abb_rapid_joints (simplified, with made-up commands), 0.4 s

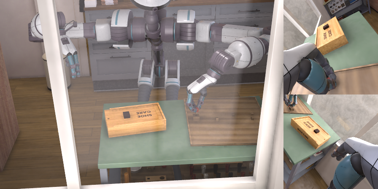R joints 120 82 -58 122 100 -76 7, 601 -350 206, -1 0 -100, 82 57 -1, 119, tips 21 -14 152, 30 130 154, 6 130 155. L joints 135 71 -95 113 107 -57 -22, 675 270 62, 0 0 -100, -49 87 0, 1, tips 22 -46 152, 29 -61 153, 5 -73 155. Torso joints 286. Camera 2318 293 1002, -87 -15 -47, -15 99 -4
T_ROB_R: MoveAbsJ [120.4,81.8,-58.4,121.6,99.6,-76.0,7.0], v10, fine, tool0;
T_ROB_R: g_MoveTo 119.0;
T_ROB_R: Set_thumb [21.3,-13.6,151.9];
T_ROB_R: Set_index [29.9,129.6,153.6];
T_ROB_R: Set_middle [5.8,130.3,154.5];
T_ROB_L: MoveAbsJ [134.6,71.0,-95.1,113.5,106.6,-56.7,-21.7], v10, fine, tool0;
T_ROB_L: g_MoveTo 1.1;
T_ROB_L: Set_thumb [22.5,-45.6,152.3];
T_ROB_L: Set_index [29.4,-61.3,152.9];
T_ROB_L: Set_middle [5.1,-72.9,154.9];
Set_torso [285.6];

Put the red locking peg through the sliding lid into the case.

T_ROB_R: MoveAbsJ [120.2,81.8,-58.5,121.4,99.5,-75.9,6.9], v10, fine, tool0;
T_ROB_R: Set_thumb [21.2,-13.5,151.9];
T_ROB_R: Set_index [30.0,129.5,153.6];
T_ROB_R: Set_middle [5.7,130.2,154.5];
T_ROB_L: MoveAbsJ [139.0,65.9,-93.3,112.2,107.1,-59.8,-14.8], v200, fine, tool0;
T_ROB_L: g_MoveTo 0.0;
T_ROB_L: Set_thumb [22.4,-57.9,148.3];
T_ROB_L: Set_index [28.8,-56.8,151.4];
T_ROB_L: Set_middle [6.1,-63.1,150.7];
